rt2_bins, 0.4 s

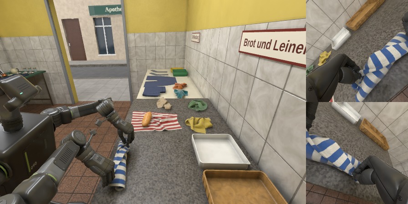R 440 -85 42, 0 0 -100, 98 -21 0, 0, tips 15 43 125, 22 51 126, 3 49 125, -13 47 122, -28 49 110. L 497 113 68, 0 -1 -100, -96 26 0, 0, tips 15 -40 125, 21 -53 127, 3 -52 126, -13 -49 122, -28 -50 110. Base. Camera 635 -550 604, 2 91 -41, 100 -3 -3

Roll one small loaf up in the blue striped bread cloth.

0 128 128 128 128 128 128 255 128 128 128 128 128 128 128 128 128 128 128 128 128 128 128 128 128 128 128 128 128 156 126 161 136 129 104 132 128 110 130 129 114 128 129 113 127 128 128 128
